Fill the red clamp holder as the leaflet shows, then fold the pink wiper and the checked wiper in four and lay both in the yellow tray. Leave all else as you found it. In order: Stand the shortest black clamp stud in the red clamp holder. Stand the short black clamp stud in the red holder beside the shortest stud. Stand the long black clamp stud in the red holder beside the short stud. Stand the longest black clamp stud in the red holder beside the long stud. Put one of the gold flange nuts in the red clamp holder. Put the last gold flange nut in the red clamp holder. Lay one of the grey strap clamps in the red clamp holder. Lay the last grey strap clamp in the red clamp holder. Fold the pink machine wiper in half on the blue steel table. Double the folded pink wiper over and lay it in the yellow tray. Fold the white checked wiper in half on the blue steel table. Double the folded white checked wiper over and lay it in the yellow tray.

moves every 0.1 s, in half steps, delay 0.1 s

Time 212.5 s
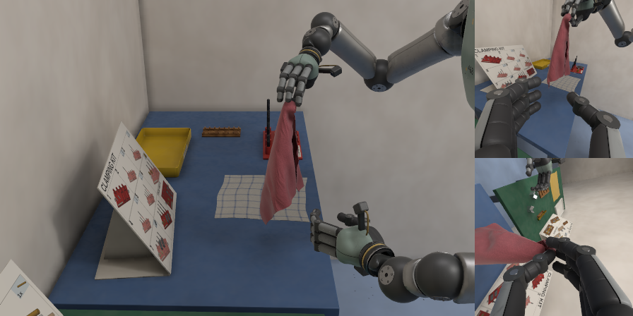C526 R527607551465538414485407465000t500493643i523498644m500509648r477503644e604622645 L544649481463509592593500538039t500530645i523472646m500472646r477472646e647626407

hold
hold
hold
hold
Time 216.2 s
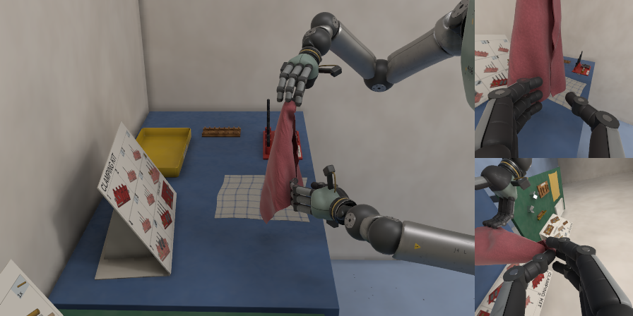C526 R527607551465538414485407465000t500493643i523498644m500509648r477503644e604622645 L536661538458514590591500542035t500528645i523474646m500475646r477474646e635649439

L492500515
hold
hold
hold
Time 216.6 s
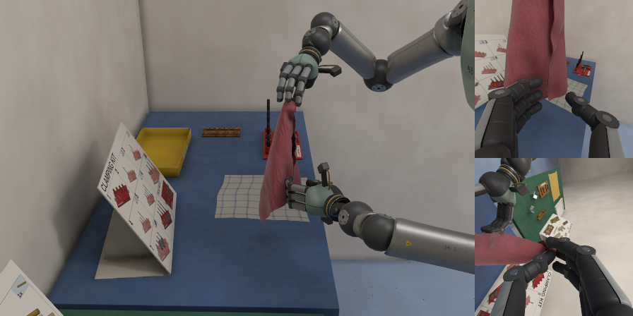C526 R527607551465538414485407465000t500493643i523498644m500509648r477503644e604622645 L534661541458514590591500542035t500528645i523474646m500475646r477474646e632650442

hold
L500498497
hold
hold
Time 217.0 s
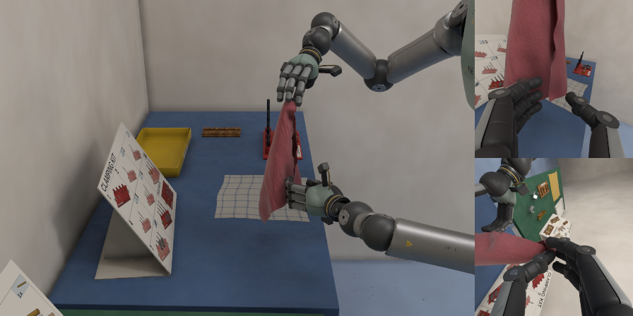C526 R527607551465538414485407465000t500493643i523498644m500509648r477503644e604622645 L534661541458514590591500542035t500528645i523474646m500475646r477474646e632650442

hold
hold
hold
hold
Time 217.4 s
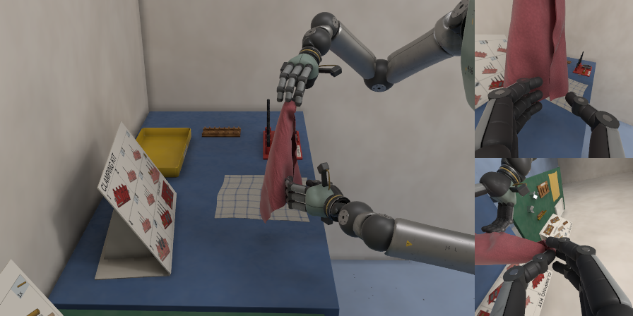C526 R527607551465538414485407465000t500493643i523498644m500509648r477503644e604622645 L534661541458514590591500542035t500528645i523474646m500475646r477474646e632650442

hold
hold
hold
hold
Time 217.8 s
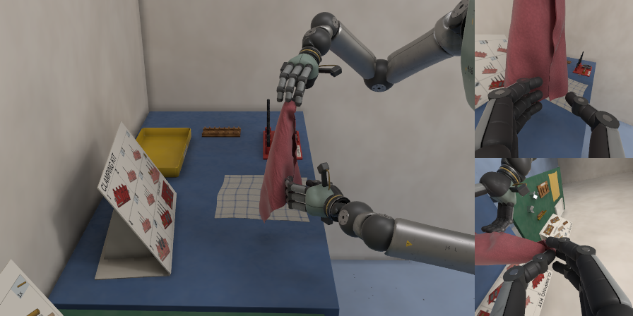C526 R527607551465538414485407465000t500493643i523498644m500509648r477503644e604622645 L534661541458514590591500542035t500528645i523474646m500475646r477474646e632650442

L497500508
L492500518498498501500
L494498524
L498500525500500500500
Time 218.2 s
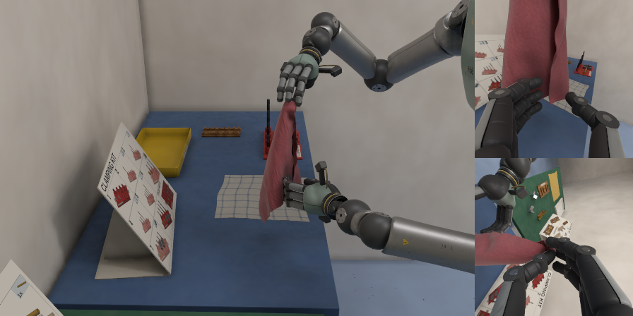C526 R527607551465538414485407465000t500493643i523498644m500509648r477503644e604622645 L533661543457514589590501543035t500528645i523474646m500475646r477474646e631651443

L501498526
L503498524
L503498524
L504498523
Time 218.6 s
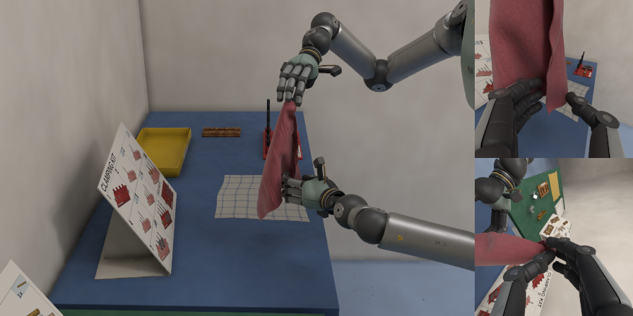C526 R527607551465538414485407465000t500493643i523498644m500509648r477503644e604622645 L533661549457514589590500543035t500528645i523474646m500475646r477474646e630652447

L503498513
hold
hold
hold
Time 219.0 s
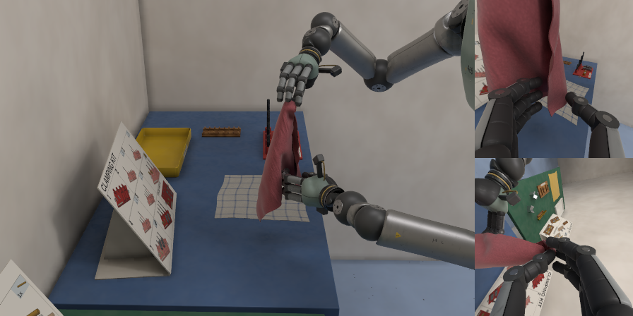C526 R527607551465538414485407465000t500493643i523498644m500509648r477503644e604622645 L533661552457514589590500543035t500528645i523474646m500475646r477474646e629652449

hold
hold
hold
hold
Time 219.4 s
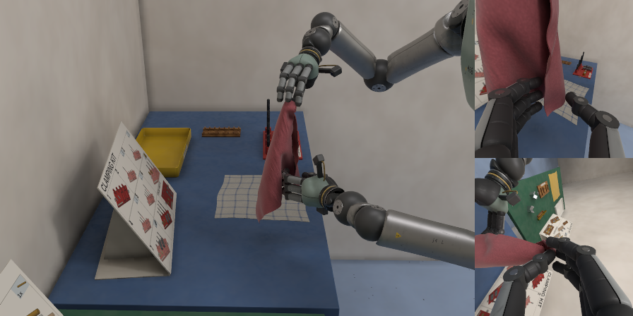C526 R527607551465538414485407465000t500493643i523498644m500509648r477503644e604622645 L533661551457514589590500543035t500528645i523474646m500475646r477474646e629652449

hold
hold
hold
hold
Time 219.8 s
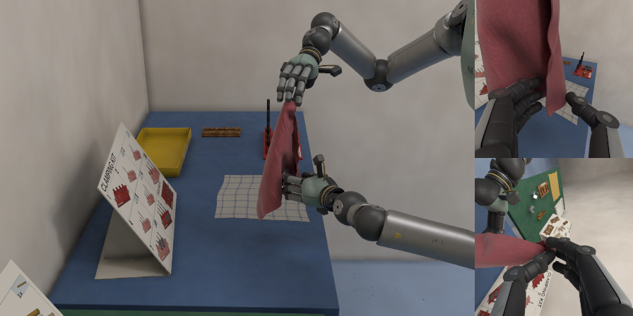C526 R527607551465538414485407465000t500493643i523498644m500509648r477503644e604622645 L533661551457514589590500543035t500528645i523474646m500475646r477474646e629652449

hold
hold
hold
hold
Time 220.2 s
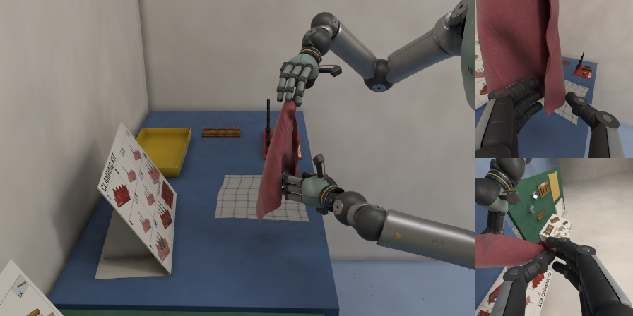C526 R527607551465538414485407465000t500493643i523498644m500509648r477503644e604622645 L533661551457514589590500543035t500528645i523474646m500475646r477474646e629652449

hold
hold
hold
Lt500497500i500503500m500503500r500503500
Lt500496500i500504500m500504500r500504500
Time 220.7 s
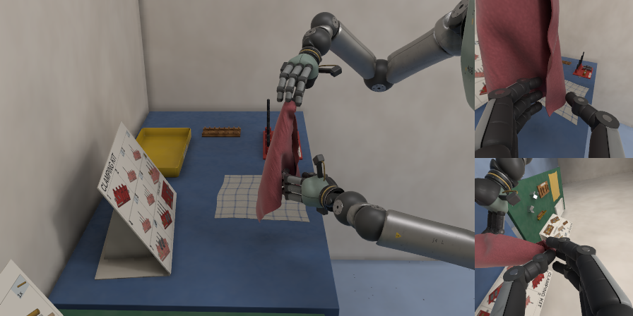C526 R527607551465538414485407465000t500493643i523498644m500509648r477503644e604622645 L533661551457514589590500543035t500528645i523474646m500475646r477474646e629652449

Li500504500m500504500r500504500
Lt500496500i500504500m500504500r500504500
Lt500496500i500504500m500504500r500504500
Lt500496500i500504500m500504500r500504500
Lt500496500i500504500m500504500r500504500
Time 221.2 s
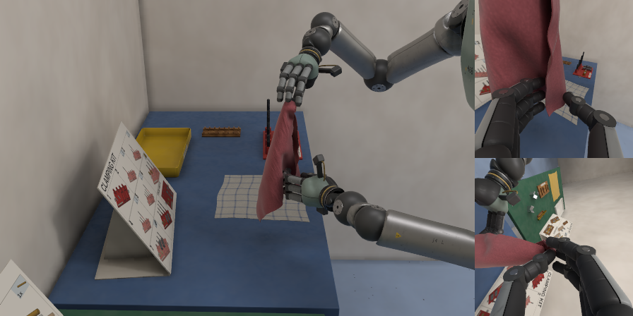C526 R527607551465538414485407465000t500493643i523498644m500509648r477503644e604622645 L533661551457514589590500543025t500523644i523479646m500480646r477480646e629652449

Lt500496500i500504500m500504500r500504500
Lt500496500i500504500m500504500r500504500
Lt500496500i500504500m500504500r500504500
Lt500496500i500504500m500504500r500504500
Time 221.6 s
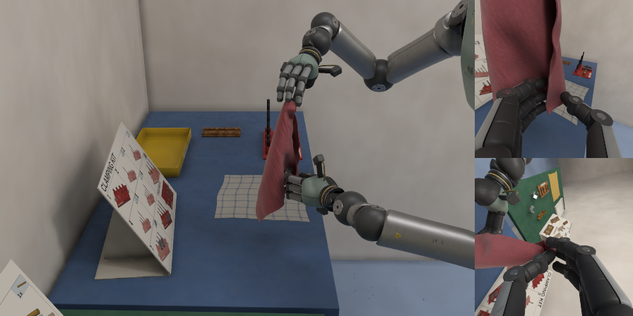C526 R527607551465538414485407465000t500493643i523498644m500509648r477503644e604622645 L533661551457514589590500543016t500519644i523484646m500484646r477484646e629652449

Lt500496500i500504500m500504500r500504500
Lt500496500i500504500m500504500r500504500
Lt500496500i500504500m500504500r500504500
Lt500496500i500504500m500505500r500504500
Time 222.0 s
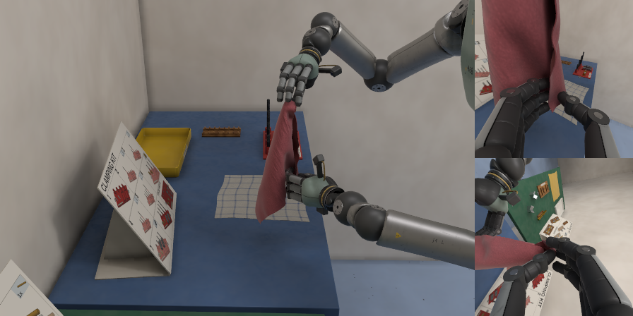C526 R527607551465538414485407465000t500493643i523498644m500509648r477503644e604622645 L533661551457514589590500543008t500514644i523488646m500489646r477488646e629652449

Lt500496500i500504500m500505500r500505500
Lt500496500i500504500m500505500r500505500
Lt500496500i500504500m500505500r500505500
Lt500495500i500505500m500506500r500505500
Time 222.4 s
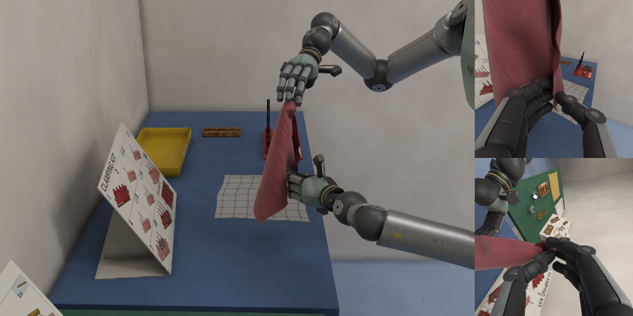C526 R527607551465538414485407465000t500493643i523498644m500509648r477503644e604622645 L533661551457514589590500543001t500511645i523492646m500493647r477493647e629652449

Lt500494500i500505500m500507499r500505500
Lt500498499i500505500m500503499
Lt500494497i500501499m500506497r500501499
Lt500489495i500503498m500510496r500504498
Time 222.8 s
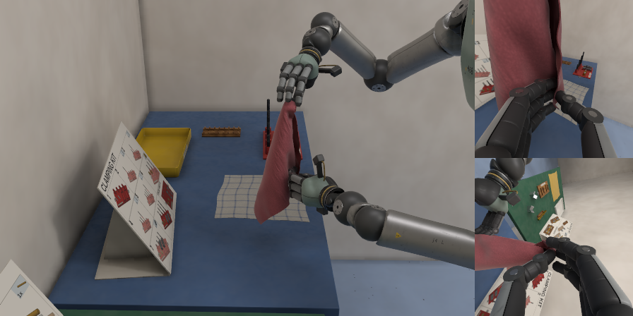C526 R527607551465538414485407465000t500493643i523498644m500509648r477503644e604622645 L533661551457514589590500543000t500511647i523498647m500493649r477499647e629652449

Lt500484493i500505497m500512495r500505497
Lt500483493r500506498
Lm500513495
Lr500502499
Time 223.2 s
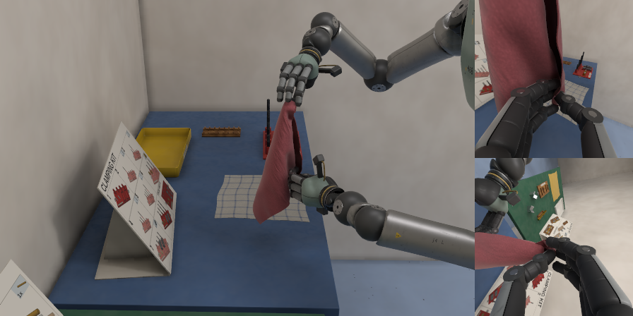C526 R527607551465538414485407465000t500493643i523498644m500509648r477503644e604622645 L533661551457514589590500543000t500509646i523501644m500492649r477503644e629652449

Lt500486493
hold
hold
hold
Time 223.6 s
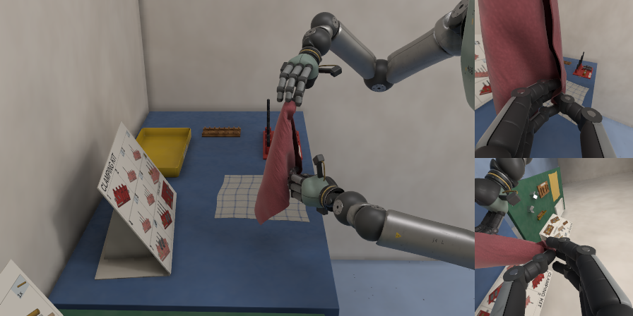C526 R527607551465538414485407465000t500493643i523498644m500509648r477503644e604622645 L533661551457514589590500543000t500508646i523501644m500492649r477505643e629652449

hold
hold
R495494504500504500500 L494498490493498504500
R489490509500506500500 L487494479484496506500
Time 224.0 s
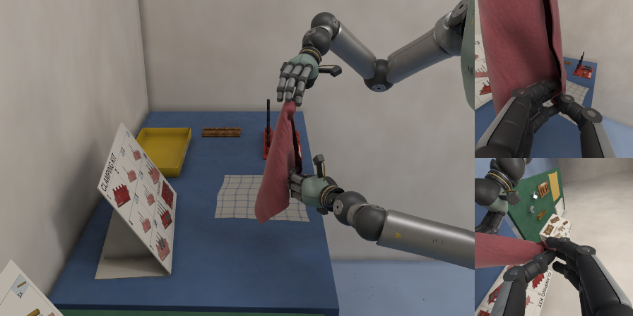C526 R527607551464538414485407465000t500493643i523498644m500509648r477503644e604622645 L533661551457515589590501543000t500508646i523501644m500492649r477505643e629652449

R486490515502508499500 L483492472480496507500
R485492516502510499500 L481492469478496508500
R483492517502514499500 L478490466477494510500
R482492519502516499500 L478488466477494510500
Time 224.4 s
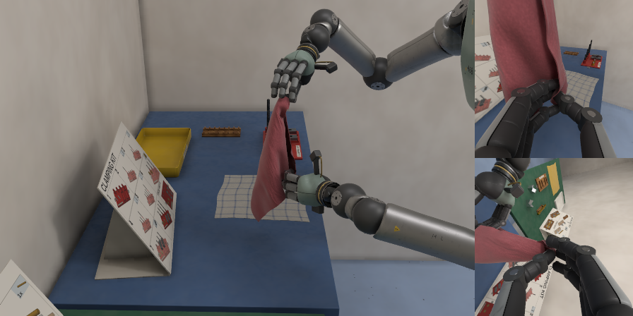C526 R523606555459538417482408466000t500493643i523498644m500509648r477503644e603621645 L528660545453526585588513545000t500508645i523501644m500491649r477505643e626651445

R480494520502518499500 L478486463475494511500
R480496520502520499500 L476484460472494511500
R480500520502522499500 L474484461471492509500
R480502520502522499500 L473484463472492511500e467480478
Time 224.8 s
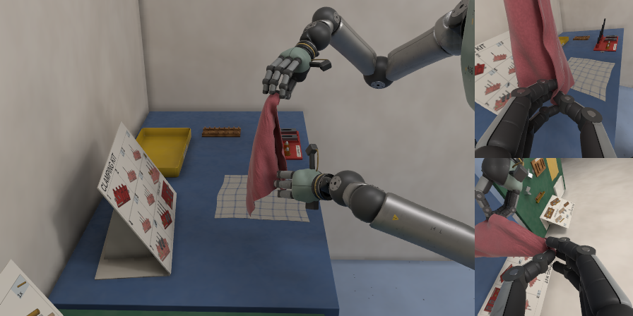C526 R518605560448540424476408468000t500493643i523498644m500509648r477503644e604620647 L522657537447538576584529545000t500508645i523501645m500491649r477505643e622648440

R477506520503524497500 L471480461471494512500e465478478
R477510520503526497500 L470480460468494512500
R479514518503526497500 L471478461468492512500
R479520516503528497500 L471476464468492512500
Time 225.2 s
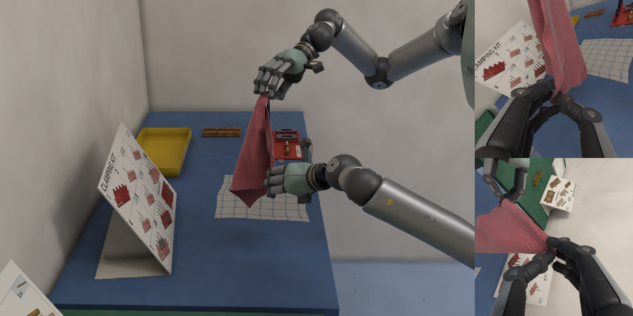C526 R512608564436543436468410472000t500493643i523498644m500509648r477503644e605621647 L515654528439548563579546541000t500507645i523501645m500491649r477505643e616643436

R479522513503530497500 L471476467468494512500
R479526513503530497500 L470476468468494512500
R478530511502530496500 L470476468471492512500
R478532508502530496500 L471476473471492512500
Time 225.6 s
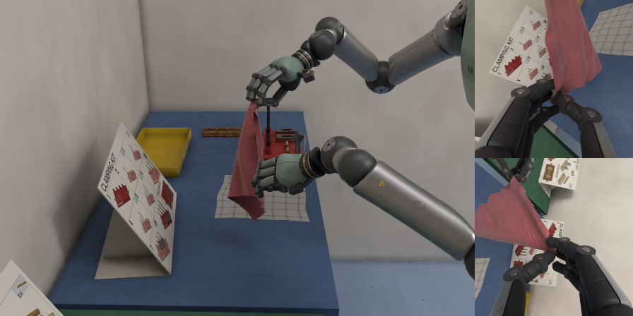C526 R507614568425546452460411478000t500493643i523498644m500509648r477503644e605623644 L508649521431556547572562532000t500507645i523500645m500491649r477505643e608639435

R478534506503530497500 L470476475468492512500
R480536504503530497500 L472478477470494511500
R481536503503530497500 L473478478472494511500
R482536500503530497500 L473478481472492511500
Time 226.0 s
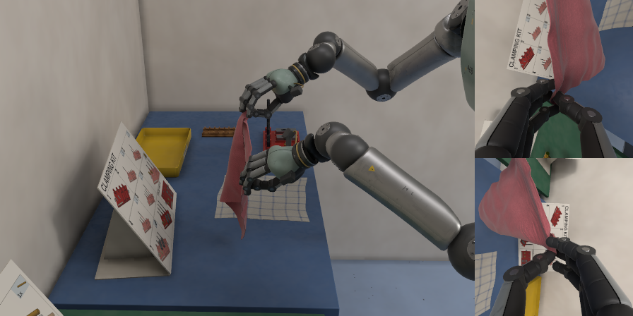C526 R501622569418549470453413486000t500493643i523498644m500509648r477503644e605628639 L501644515424558530565574520000t500507645i523500645m500491649r477505643e601636435

R483536499503530497500 L476480484472494511500
R483534496503528497500 L477482486474494510500
R485534495503526497500 L478484487477494510500
R486532496502524499500t500508497 L479484492478496508500
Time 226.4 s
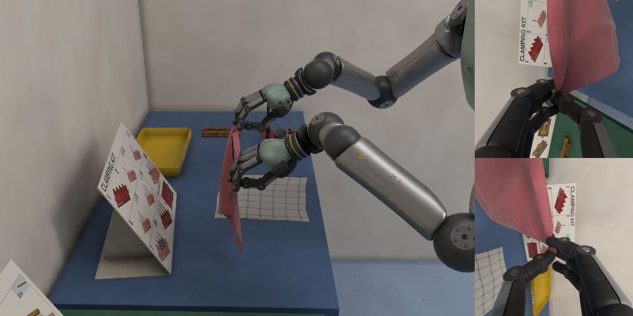C526 R496630569415551490449414495000t500494642i523498644m500509648r477503644e604631634 L495640512419557514558581508000t500507645i523500645m500491649r477505643e594631435

R486530496502522499500 L481484493481496509500
R487524498502520499500 L485486495483496507500
R494512500502512499500m500488495r500499500 L493492495
Ri500499499 L500496497
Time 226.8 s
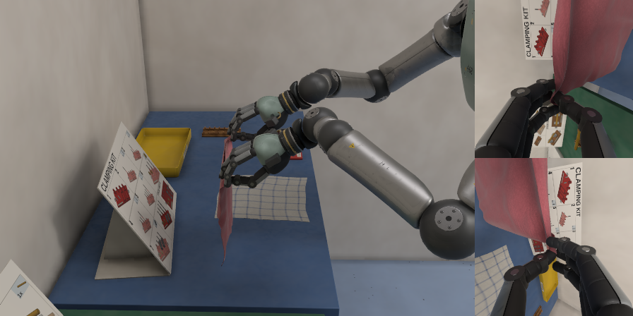C526 R493637568415553503447415502000t500494643i523498644m500510649r477503644e599627634 L490637511415553504553585498000t500507645i523500645m500491649r477505643e586623434

Rm500487495
R503496503
Ri500499500
Rt500508496
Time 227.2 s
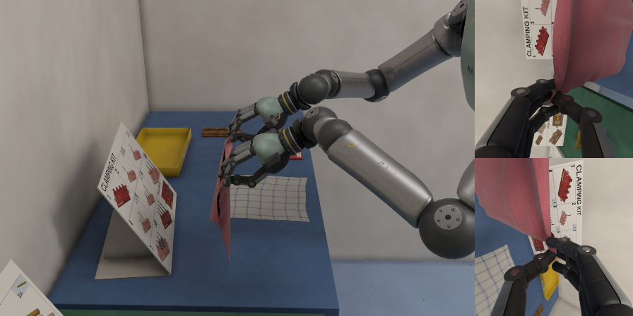C526 R493637568415553504447415503000t500494643i523498644m500509649r477502644e598626634 L490637510415553504553585498000t500507645i523500645m500491649r477505643e586623434

hold
L502498499
R501496502
hold
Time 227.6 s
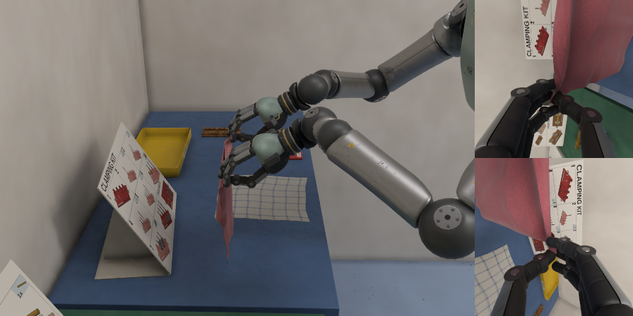C526 R493637568415553504447415503000t500494643i523498644m500509649r477502644e598626634 L490637510415553504553585498000t500507645i523500645m500491649r477505643e586623434

hold
hold
hold
hold
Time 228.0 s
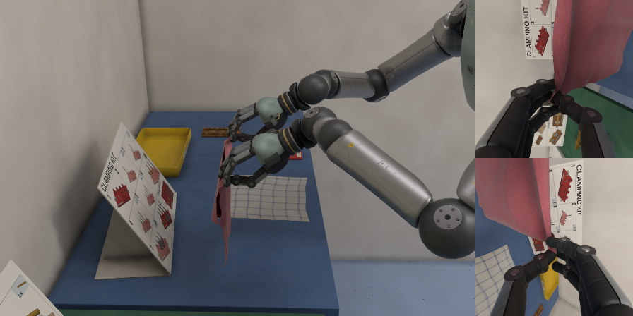C526 R493637568415553504447415503000t500494643i523498644m500509649r477502644e598626634 L490637510415553504553585498000t500507645i523500645m500491649r477505643e586623434

hold
hold
hold
hold
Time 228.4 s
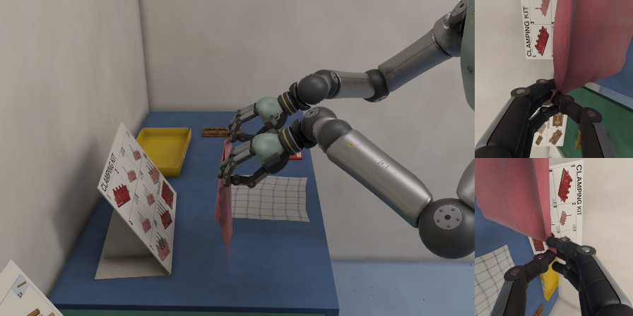C526 R493637568415553504447415503000t500494643i523498644m500509649r477502644e598626634 L490637510415553504553585498000t500507645i523500645m500491649r477505643e586623434

hold
hold
hold
hold
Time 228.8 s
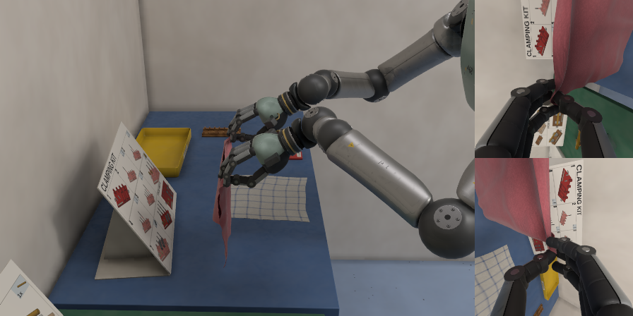C526 R493637568415553504447415503000t500494643i523498644m500509649r477502644e598626634 L490637510415553504553585498000t500507645i523500645m500491649r477505643e586623434

hold
hold
hold
hold
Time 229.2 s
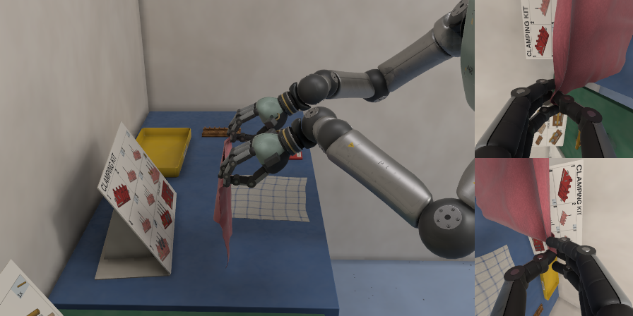C526 R493637568415553504447415503000t500494643i523498644m500509649r477502644e598626634 L490637510415553504553585498000t500507645i523500645m500491649r477505643e586623434

hold
hold
hold
hold
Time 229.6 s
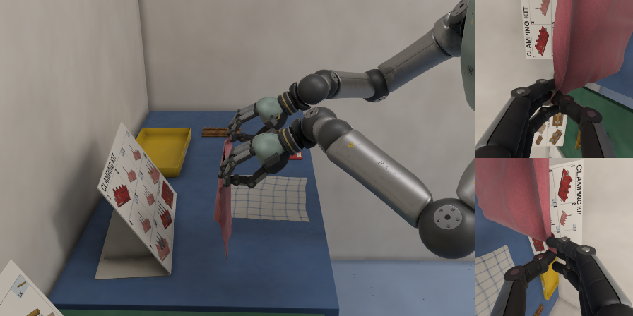C526 R493637568415553504447415503000t500494643i523498644m500509649r477502644e598626634 L490637510415553504553585498000t500507645i523500645m500491649r477505643e586623434

hold
hold
hold
hold
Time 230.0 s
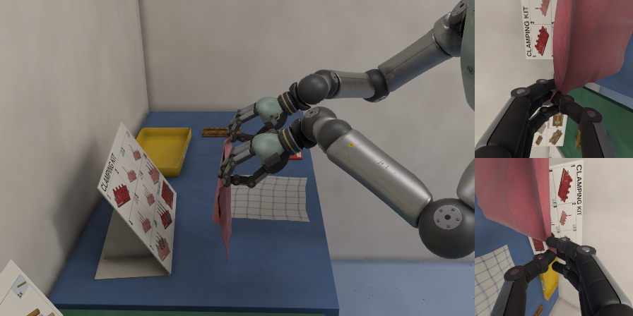C526 R493637568415553504447415503000t500494643i523498644m500509649r477502644e598626634 L490637510415553504553585498000t500507645i523500645m500491649r477505643e586623434

hold
hold
hold
hold
